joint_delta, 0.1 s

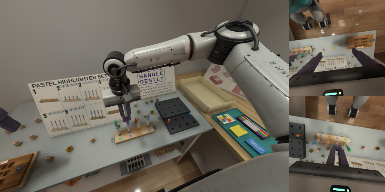R joints 108 18 -105 98 -74 78 -103, 427 -35 934, 0 1 -100, 2 100 1, 12. L joints 125 64 -96 109 -67 109 -132, 380 315 1093, 0 0 -100, 0 100 0, 128. Torso joints 336. Base. Head -19 42. Camera 149 -27 1311, 70 -24 -67, -33 -95 0

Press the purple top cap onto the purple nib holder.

R492499495501491492502488 L500500500499500500500500 B500500500 E501500
